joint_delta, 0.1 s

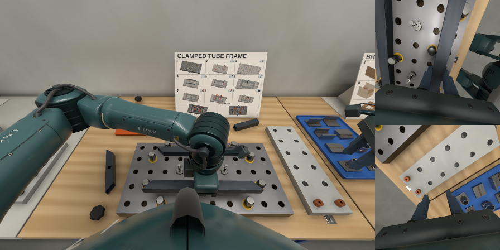R joints 79 94 -79 112 -89 90 -51, 339 -468 992, 0 1 -100, 93 -37 0, 42. L joints 82 8 -91 117 -97 93 19, 277 -36 953, 0 1 -100, -100 0 0, 25. Torso joints 421. Base. Head 0 45. Camera 111 0 1351, 71 0 -71, 0 -100 0

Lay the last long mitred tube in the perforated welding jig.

R500501500500500499500500 L492499490498487492502475 E499500
